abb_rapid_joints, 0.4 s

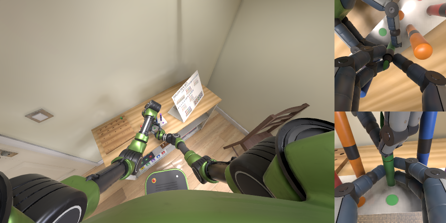R joints -19 2 53 113 -54 -37, 542 48 66, 88 46 -11, 46 -89 0, 8, tips 0 -14 145, 12 11 146, -12 11 146. L joints -25 18 78 -34 -97 -90, 549 53 111, -4 -10 -99, 36 93 -11, 5, tips 0 11 145, 12 -14 146, -12 -8 145. Torso joints 747. Base. Camera 103 -11 939, 53 -8 -84, -15 -99 0
T_ROB_R: MoveAbsJ [-19.2,2.5,52.7,112.5,-54.1,-36.6], vmax, fine, tool0;
T_ROB_R: g_MoveTo 7.6;
T_ROB_R: Set_thumb [0.0,-13.8,145.2];
T_ROB_R: Set_index [11.5,10.8,145.6];
T_ROB_R: Set_middle [-11.5,11.0,145.9];
T_ROB_L: MoveAbsJ [-25.0,17.9,78.2,-34.0,-96.8,-90.1], vmax, fine, tool0;
T_ROB_L: g_MoveTo 4.9;
T_ROB_L: Set_thumb [0.0,11.3,144.6];
T_ROB_L: Set_index [11.5,-13.8,146.5];
T_ROB_L: Set_middle [-11.5,-7.6,144.8];
Set_torso [747.1];
Set_base [0.0,0.0,0.0];

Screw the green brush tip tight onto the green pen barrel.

T_ROB_R: MoveAbsJ [-19.3,2.5,52.7,112.6,-54.0,-36.5], vmax, fine, tool0;
T_ROB_R: g_MoveTo 0.0;
T_ROB_R: Set_thumb [0.0,8.2,134.2];
T_ROB_R: Set_index [11.5,-8.6,136.4];
T_ROB_R: Set_middle [-11.5,-9.7,135.4];
T_ROB_L: MoveAbsJ [-25.0,16.7,79.7,-33.5,-91.8,-98.3], vmax, fine, tool0;
T_ROB_L: g_MoveTo 0.0;
T_ROB_L: Set_thumb [0.0,4.9,142.2];
T_ROB_L: Set_index [11.5,-6.3,144.1];
T_ROB_L: Set_middle [-11.5,-5.1,144.5];
Set_base [-0.1,-0.2,0.0];
